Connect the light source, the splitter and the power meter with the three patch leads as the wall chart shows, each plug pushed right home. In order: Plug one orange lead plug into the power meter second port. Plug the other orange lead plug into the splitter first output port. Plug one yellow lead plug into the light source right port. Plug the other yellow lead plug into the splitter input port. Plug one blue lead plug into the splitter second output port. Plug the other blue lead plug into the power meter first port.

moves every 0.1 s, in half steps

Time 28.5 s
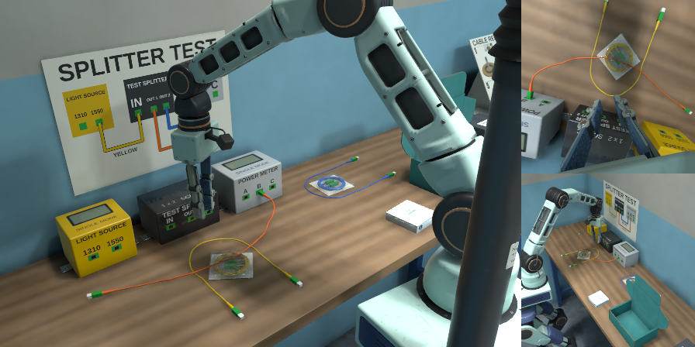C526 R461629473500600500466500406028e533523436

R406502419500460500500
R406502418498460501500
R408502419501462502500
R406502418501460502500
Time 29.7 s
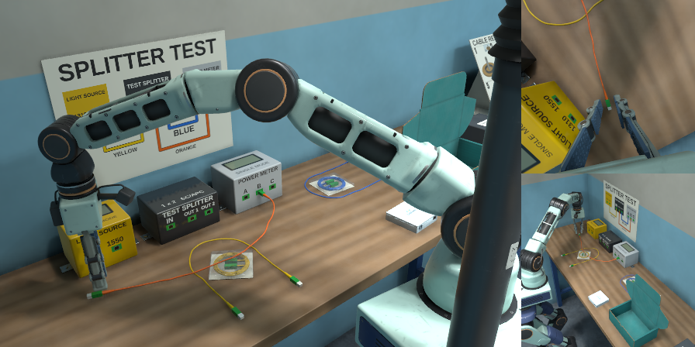C526 R416642434500600500531500405028e501551426

R501516502
R501506502
hold
hold
R496516501
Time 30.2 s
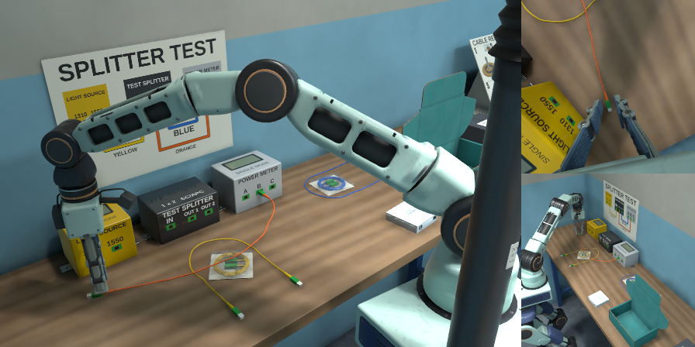C526 R416643435500600500531500405028e501552426

R495530504
R497532503
R498522501
R500512500
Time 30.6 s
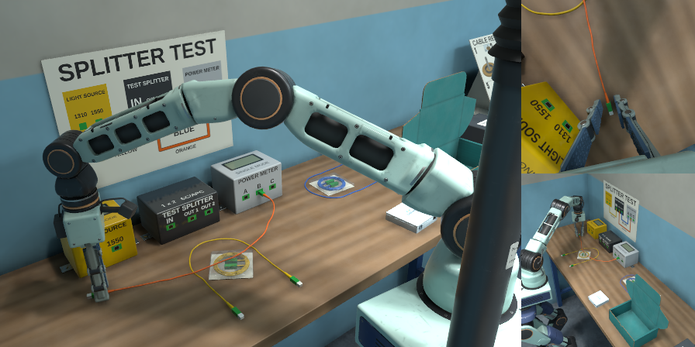C526 R415649435500600500531500405028e499555427

hold
R500504500500500500472
hold
hold
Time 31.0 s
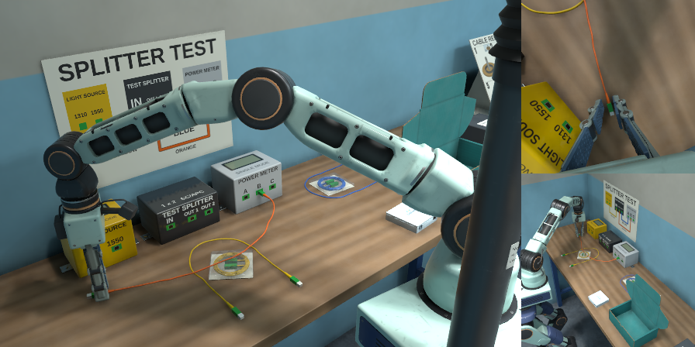C526 R415649435500600500531500405017e499555427

hold
hold
hold
hold
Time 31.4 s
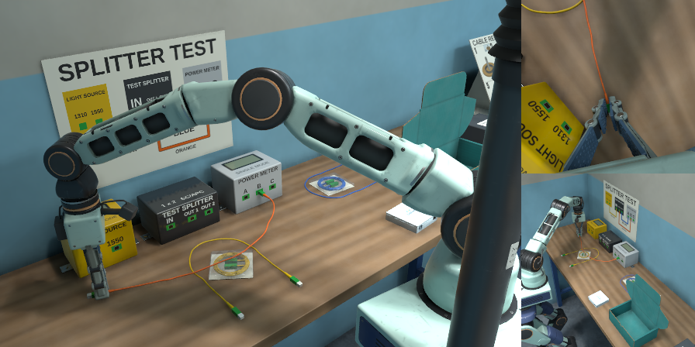C526 R415650435500600500531500405008e499555427

hold
R500480500
R503458501500502500500
R509436507500510500500
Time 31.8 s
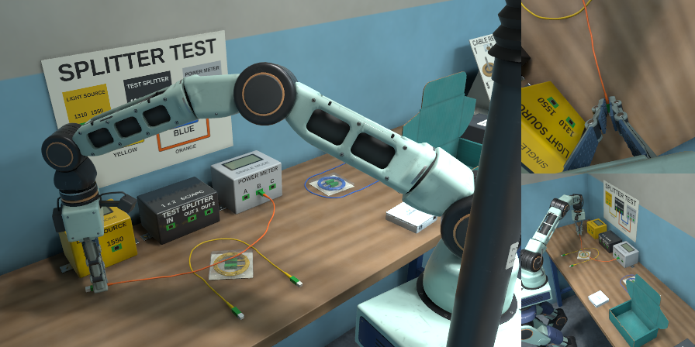C526 R416644435500600500530500405008e500553426

R518432515500522500500
R534446528499540498500
R548470538499558498500
R557488545499570498500
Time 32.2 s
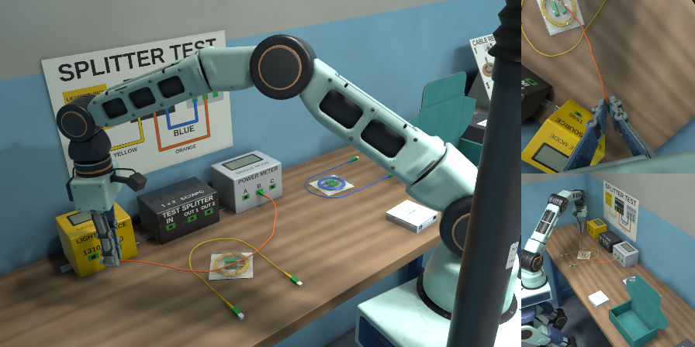C526 R424634442499600500496500400008e507543427

R560494548499574498500
R561498550499576498500
R564498553499578498500
R569496555500572500500
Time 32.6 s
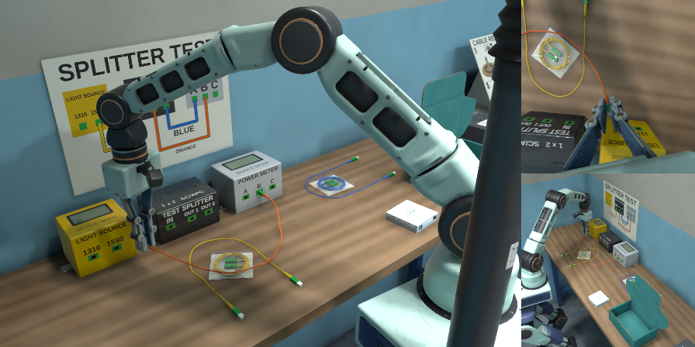C526 R437633453500600500442499418008e515534428

R577494559500564500500
R587494568499548498500
R588496572499528498500
R574504569499512498500
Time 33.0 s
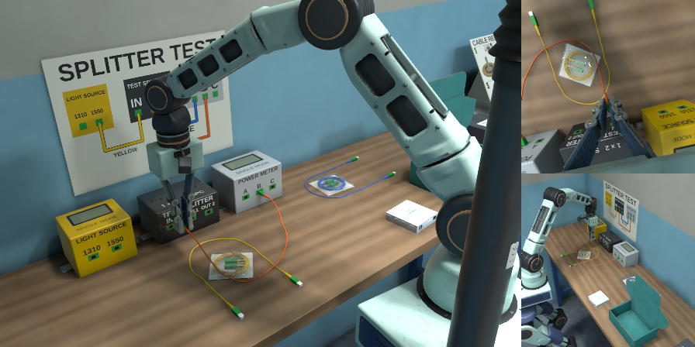C526 R456633467499600500420499440008e526526430

R560512565
R526526554
R502536546
R490532531
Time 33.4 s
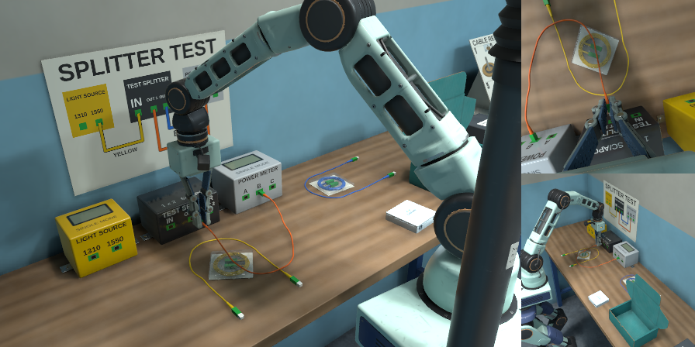C526 R461639478500600499420500440008e527527436

R490522519
R495510508503500501500
hold
R500500500
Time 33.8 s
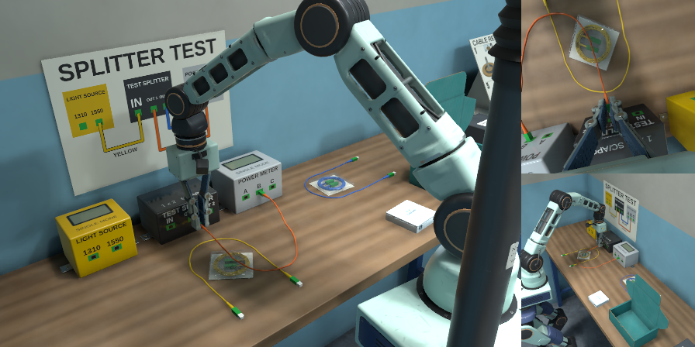C526 R460640480500600500420500440008e525530438

hold
hold
R497500503
R494500507
R493500509
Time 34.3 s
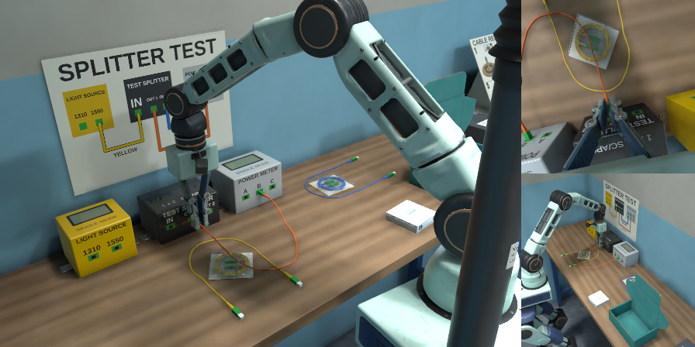C526 R459641481500600500420500440008e525530438

R493500509
R495500508
R493500509501500502500
R492500512
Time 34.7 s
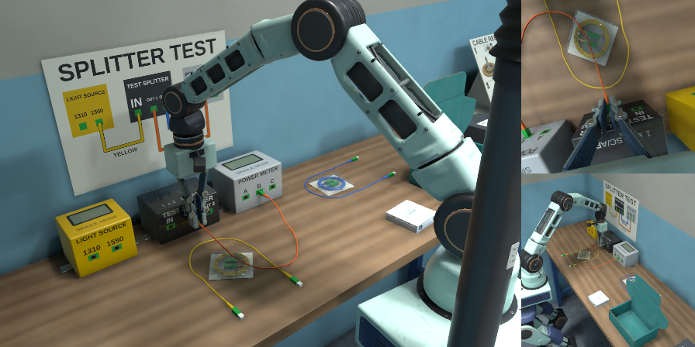C526 R458641482500600500420500440008e524532439

R492500512503500501500
R488500515
R487500516503500503500
R485500518
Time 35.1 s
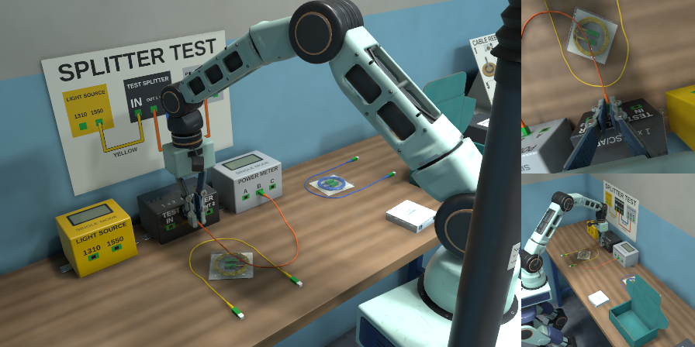C526 R457641483501600500420500440008e523533440

R484500521
R485498518504500505500
R484498521
hold
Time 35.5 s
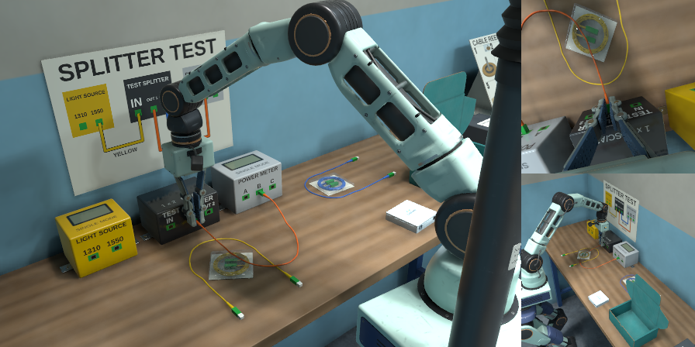C526 R457641484500600500420500440008e523534441

R484498521506500504500
hold
hold
R493500509504500505500
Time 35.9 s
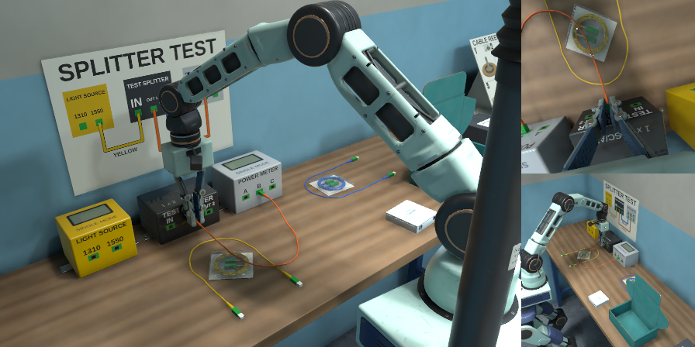C526 R457641484501600500420500440008e522534441

R500500500501500504500
R501500497501500502500
R501500497
hold
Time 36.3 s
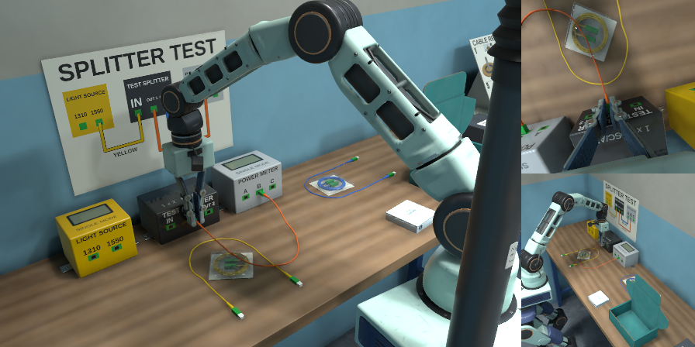C526 R457641484500600500420500440008e523533440

hold
R501500497499500498520
hold
hold
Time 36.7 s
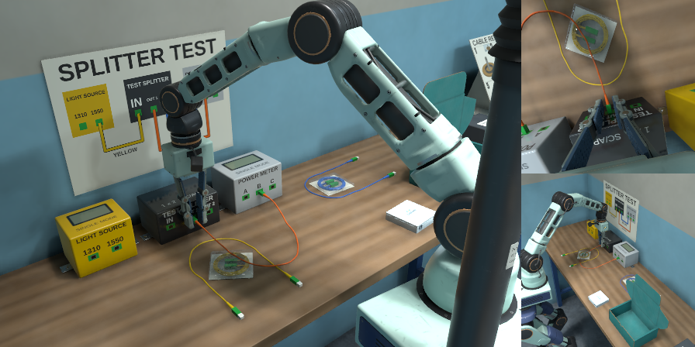C526 R457641484500600500420500440027e523533440

hold
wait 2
R503490497
R508472488
R516456475501490502500
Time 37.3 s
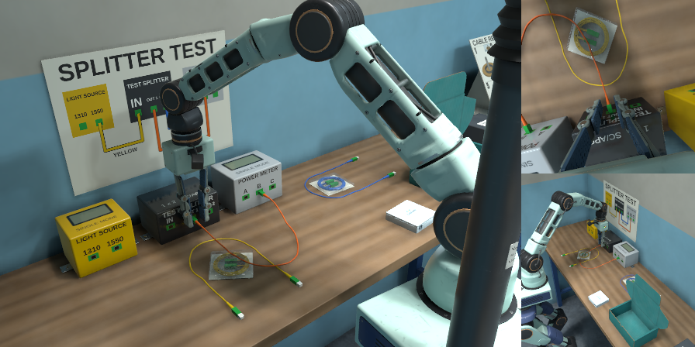C526 R458638483500600500420500440028e524531439

R524444461500474500500
R527452452500454500500
R523472447500434500500
R522492443500420500500
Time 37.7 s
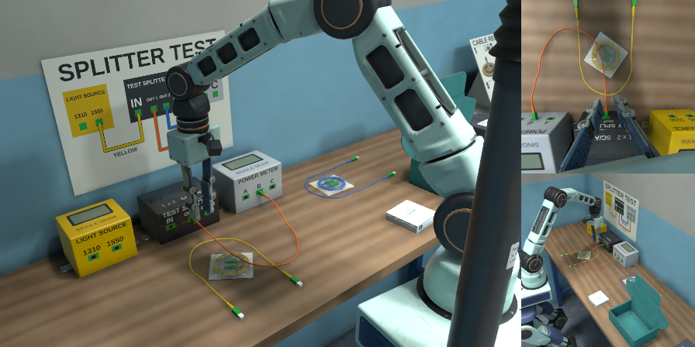C526 R463629473499600501443500418028e533522433

R522500443499412498500
R522500443499410498500
R520500444500410500500
R520502444500410500500
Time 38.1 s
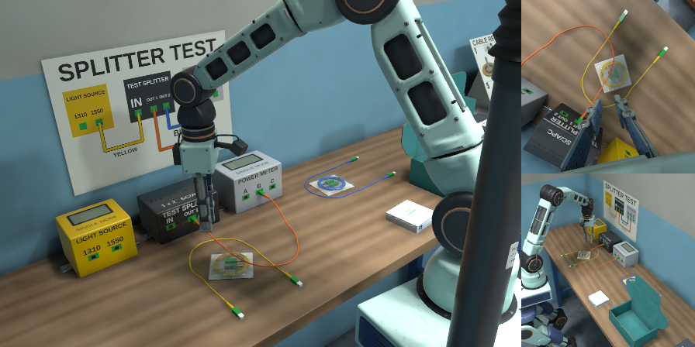C526 R467629461499600500506500400028e539518431

R520502444500412500500
R522502443499410498500
R522500443500410500500
R520500444500410500500
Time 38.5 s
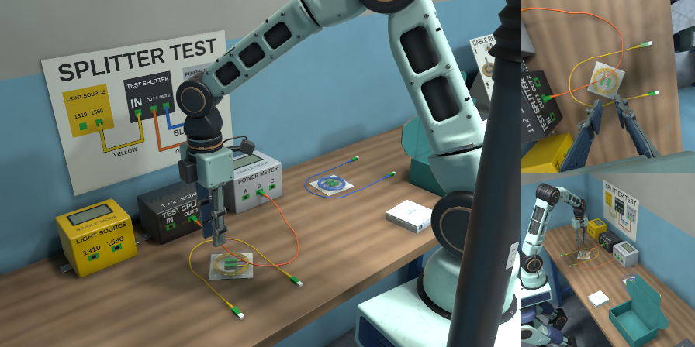C526 R472629448499600500567500426028e545514428

R520502446500412500500
R520502444500412500500
R522502443500412500500
R520500444500412500500
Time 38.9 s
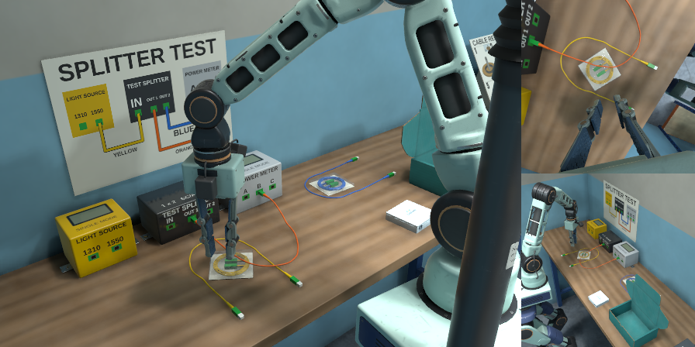C526 R476629436499600500599501484028e549512425

R520502446500412500500
R519510446500414500500
R518524451499422498500
R514540463499442498500
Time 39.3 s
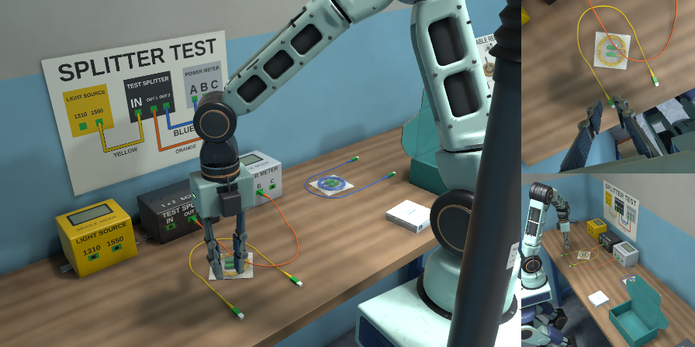C526 R480632425500600500589500545028e552511424

R509556478500464500500
R505554490500482500500
R500542496
R500524500
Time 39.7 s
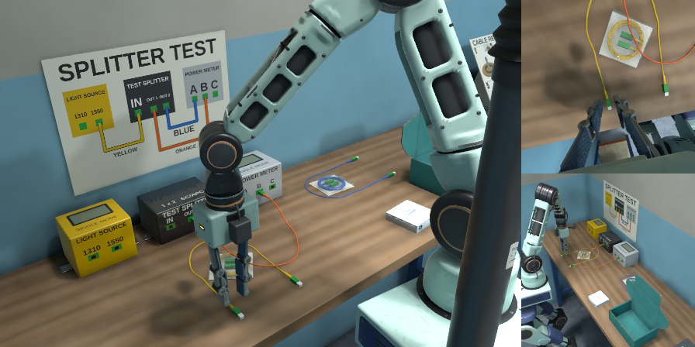C526 R481643421500600500580500560028e546514428

hold
hold
hold
hold
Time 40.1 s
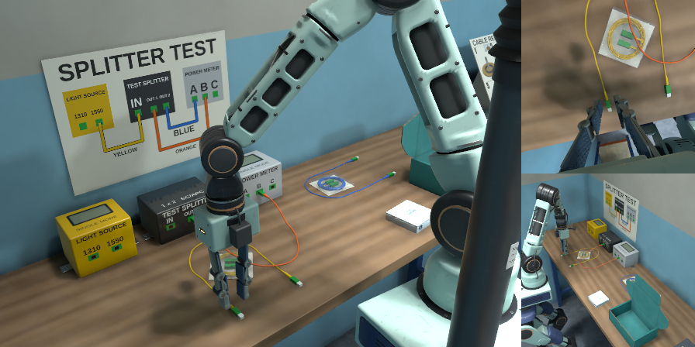C526 R481644421500600500580500560028e545514428

R499516498
R499530496
R497530497
R499522498
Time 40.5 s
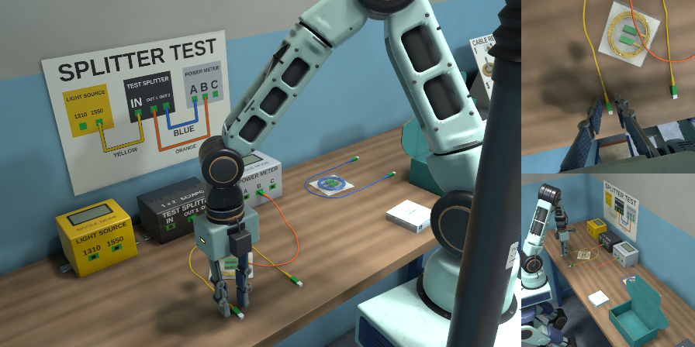C526 R481648421500600500580500560028e542516430

R500512500
hold
R500506500498500501490
R500506500498500501490
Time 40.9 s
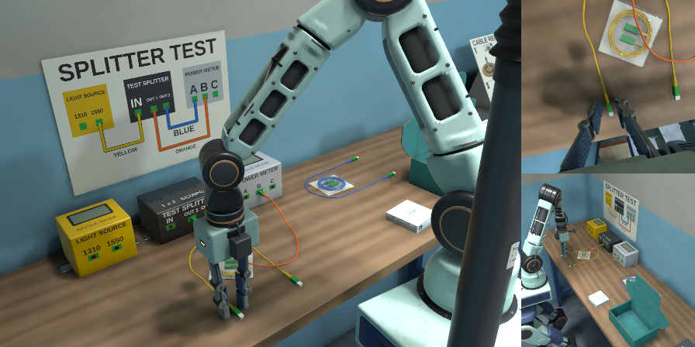C526 R481649421500600500580500560027e542516430

R500506500500500500490
R497506499500500500481
hold
R499504498
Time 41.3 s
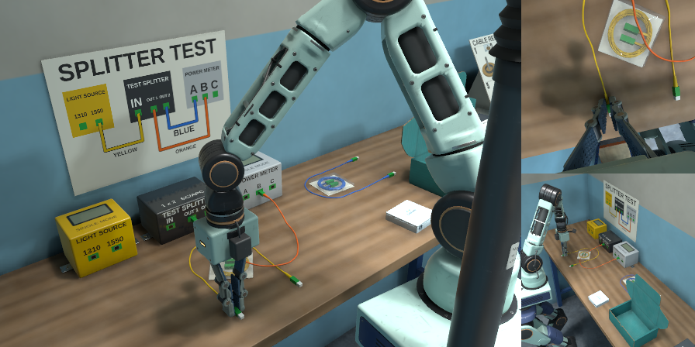C526 R481650421500600500580500560008e541517430

hold
hold
hold
hold
R500482500
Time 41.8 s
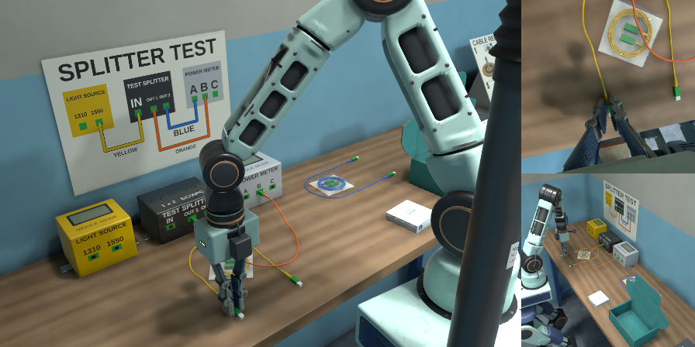C526 R481650421500600500580500560008e541517430

R500460500498502501500
R492436503500512500500
R486430507500526500500
R473448512499546498500
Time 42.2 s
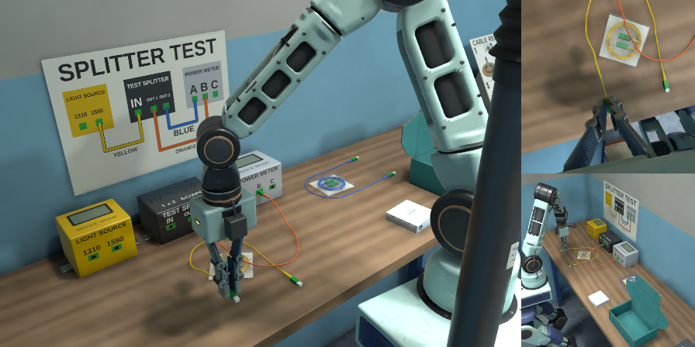C526 R479638422499600500585500552008e548513426

R462472518499562498500
R454492521499574498500
R453498522500580500500
R453498522500580500500
